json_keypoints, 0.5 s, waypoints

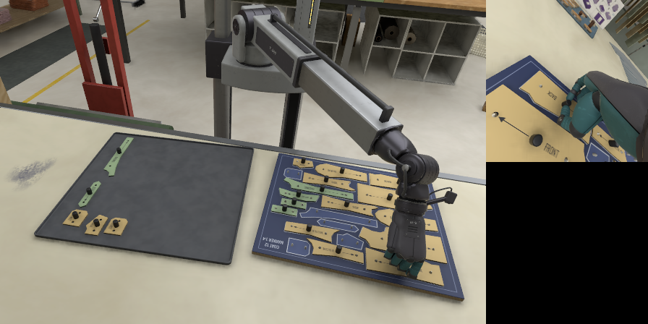R 825 428 18, -4 0 -100, 100 -6 -4, 0, tips 18 35 104, 19 60 104, 7 32 73, -8 29 66, -18 31 58. Base. Camera 1341 106 685, -78 -8 -62, -14 99 4
{"arm": {"points": [829.6, 427.9, 138.1, 814.6, 428.1, 18.7, 834.6, 427.0, 17.8], "thumb": [17.8, 34.7, 104.2], "index": [19.4, 60.2, 104.1], "middle": [6.6, 32.3, 72.9], "ring": [-8.1, 29.0, 66.2], "little": [-17.5, 31.2, 57.8]}, "base": [0.0, 0.0, 0.000]}

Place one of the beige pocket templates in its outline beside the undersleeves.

{"arm": {"points": [829.7, 415.3, 158.0, 810.8, 415.2, 38.7, 838.4, 414.2, 37.6], "thumb": [17.9, 27.9, 104.3], "index": [18.3, 66.8, 105.2], "middle": [6.6, 34.3, 82.1], "ring": [-7.8, 28.1, 72.4], "little": [-17.4, 32.2, 63.5]}, "base": [0.1, 0.0, 0.000]}
